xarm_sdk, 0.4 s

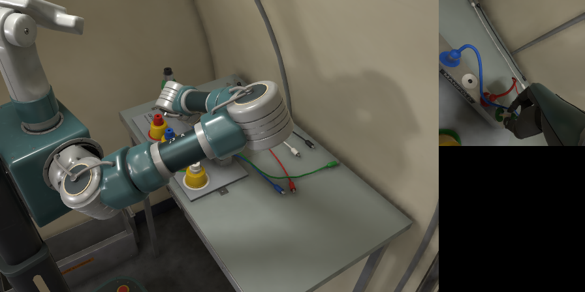R 449 -107 62, 1 -33 -94, 99 -12 5, 1, tips 16 35 124, 16 59 125, 7 44 64, -9 41 57, -20 38 54. Base. Camera -93 -688 794, 50 55 -67, 74 -67 0
arm.set_servo_cartesian([449.4, -106.8, 62.5, 177.1, 19.1, 82.3])
arm.set_gripper_position(9)
arm.move_thumb(15.8, 35.1, 124.0)
arm.move_index(16.3, 58.6, 125.4)
arm.move_middle(6.7, 43.7, 64.0)
arm.move_ring(-9.4, 40.8, 57.2)
arm.move_little(-20.4, 37.8, 54.1)
base.move(0.0, 0.0, 0.0)

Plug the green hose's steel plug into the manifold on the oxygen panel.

arm.set_servo_cartesian([449.9, -106.9, 62.1, 177.1, 19.1, 82.3])
arm.set_gripper_position(3)
arm.move_thumb(17.5, 49.3, 119.0)
arm.move_index(18.3, 44.6, 120.4)
arm.move_middle(6.6, 43.6, 64.6)
arm.move_ring(-9.6, 41.0, 56.7)
arm.move_little(-20.1, 37.7, 54.8)
